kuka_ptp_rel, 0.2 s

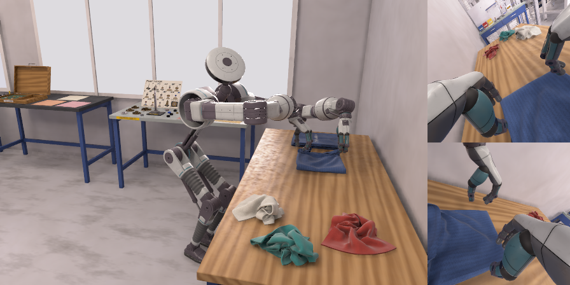R joints 133 18 -96 116 65 -101 117, 644 92 925, -2 0 -100, 93 -37 -2, 47, tips 22 24 153, 30 91 154, 6 91 154. L joints 104 41 -55 85 88 -77 -26, 845 175 925, -1 1 -100, -45 89 1, 46, tips 22 -25 153, 30 -91 155, 6 -92 155. Torso joints 319. Base. Camera 1344 -1816 1587, -54 78 -31, 82 57 0

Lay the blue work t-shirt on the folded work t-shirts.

R: PTP_REL {A1 1.69, A2 -0.15, A3 -3.38, A4 -1.22, A5 2.53, A6 0.21, A7 6.43}
R: GRIP(46.2)
L: PTP_REL {A1 -0.32, A2 -1.63, A3 -0.74, A4 -1.11, A5 -0.67, A6 0.53, A7 -0.14}
SET_torso({t1 4.7})
